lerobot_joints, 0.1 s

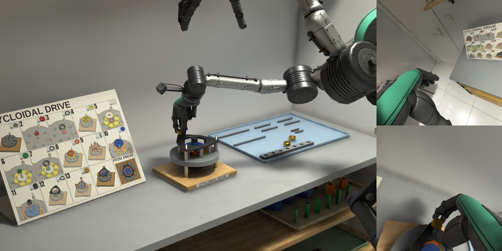R joints 49 27 -32 67 3 -98 85, 600 -369 930, 1 -1 -100, 25 -97 1, 15, tips 12 32 123, 25 62 125, 5 63 124, -10 42 56, -22 42 51. L joints 98 27 -38 79 52 -115 30, 541 188 1365, 0 0 -100, -100 0 0, 96, tips 15 12 123, 21 -106 124, 4 -106 125, -13 -107 122, -28 -104 102. Torso joints 329. Base. Camera 623 1385 1572, -2 -94 -34, -100 3 0
{"right_j1.pos": 49.4, "right_j2.pos": 26.9, "right_j3.pos": -32.1, "right_j4.pos": 67.4, "right_j5.pos": 3.4, "right_j6.pos": -98.3, "right_j7.pos": 84.8, "right_grip.pos": 16, "right_thumb_x.pos": 11.8, "right_thumb_y.pos": 32.1, "right_thumb_z.pos": 123.4, "right_index_x.pos": 25.4, "right_index_y.pos": 61.9, "right_index_z.pos": 124.8, "right_middle_x.pos": 5.2, "right_middle_y.pos": 62.7, "right_middle_z.pos": 124.4, "right_ring_x.pos": -10.4, "right_ring_y.pos": 42.2, "right_ring_z.pos": 56.0, "right_little_x.pos": -21.8, "right_little_y.pos": 41.5, "right_little_z.pos": 51.1, "left_j1.pos": 97.8, "left_j2.pos": 26.9, "left_j3.pos": -38.4, "left_j4.pos": 79.3, "left_j5.pos": 51.8, "left_j6.pos": -115.1, "left_j7.pos": 30.3, "left_grip.pos": 100, "left_thumb_x.pos": 15.1, "left_thumb_y.pos": 12.0, "left_thumb_z.pos": 123.1, "left_index_x.pos": 21.1, "left_index_y.pos": -105.7, "left_index_z.pos": 124.2, "left_middle_x.pos": 4.0, "left_middle_y.pos": -106.2, "left_middle_z.pos": 125.3, "left_ring_x.pos": -12.5, "left_ring_y.pos": -106.9, "left_ring_z.pos": 121.5, "left_little_x.pos": -28.1, "left_little_y.pos": -104.4, "left_little_z.pos": 102.2, "t1.pos": 328.9, "forward.pos": 0.0, "left.pos": 0.0, "turn_left.pos": 0.0}

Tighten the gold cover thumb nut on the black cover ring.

{"right_j1.pos": 49.5, "right_j2.pos": 26.9, "right_j3.pos": -32.0, "right_j4.pos": 67.3, "right_j5.pos": 3.4, "right_j6.pos": -98.4, "right_j7.pos": 84.9, "right_grip.pos": 0, "right_thumb_x.pos": 22.0, "right_thumb_y.pos": 51.1, "right_thumb_z.pos": 116.5, "right_index_x.pos": 22.4, "right_index_y.pos": 51.9, "right_index_z.pos": 120.8, "right_middle_x.pos": 5.2, "right_middle_y.pos": 53.6, "right_middle_z.pos": 120.4, "right_ring_x.pos": -10.4, "right_ring_y.pos": 43.2, "right_ring_z.pos": 56.0, "right_little_x.pos": -21.2, "right_little_y.pos": 40.7, "right_little_z.pos": 51.4, "left_j1.pos": 97.8, "left_j2.pos": 26.9, "left_j3.pos": -38.4, "left_j4.pos": 79.4, "left_j5.pos": 51.8, "left_j6.pos": -115.1, "left_j7.pos": 30.3, "left_grip.pos": 100, "left_thumb_x.pos": 15.1, "left_thumb_y.pos": 12.0, "left_thumb_z.pos": 123.1, "left_index_x.pos": 21.1, "left_index_y.pos": -105.7, "left_index_z.pos": 124.2, "left_middle_x.pos": 4.0, "left_middle_y.pos": -106.2, "left_middle_z.pos": 125.3, "left_ring_x.pos": -12.5, "left_ring_y.pos": -106.9, "left_ring_z.pos": 121.5, "left_little_x.pos": -28.1, "left_little_y.pos": -104.4, "left_little_z.pos": 102.2, "t1.pos": 328.9, "forward.pos": 0.1, "left.pos": 0.0, "turn_left.pos": 0.0}
